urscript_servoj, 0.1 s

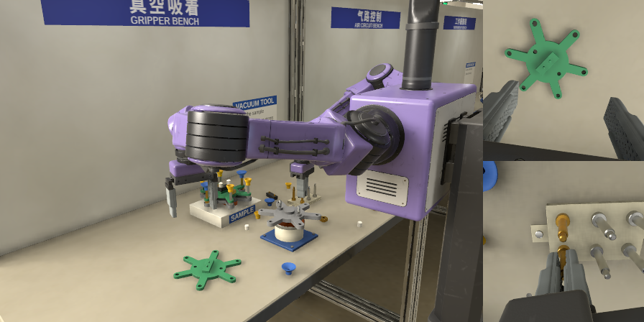R joints 109 40 42 100 -63 -63 62, 493 -225 50, 0 0 -100, 10 -100 0, 8. L joints 128 72 49 114 -52 -98 44, 449 337 197, 0 0 -100, 40 92 0, 94. Torso joints 834. Base. Camera -254 926 585, 64 -71 -29, -75 -67 -3
servoj([1.8947, 0.6984, 0.7412, 1.7500, -1.0989, -1.0939, 1.0874]) # right
rq_move(234) # right
servoj([2.2360, 1.2602, 0.8483, 1.9979, -0.9109, -1.7044, 0.7655]) # left
rq_move(0) # left
set_torso([0.834])
set_base([0.000, 0.000, 0.0000])

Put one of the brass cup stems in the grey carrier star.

servoj([1.9244, 0.7079, 0.7423, 1.7661, -1.0767, -1.1177, 1.0904]) # right
rq_move(255) # right
set_base([0.000, 0.000, 0.0003])
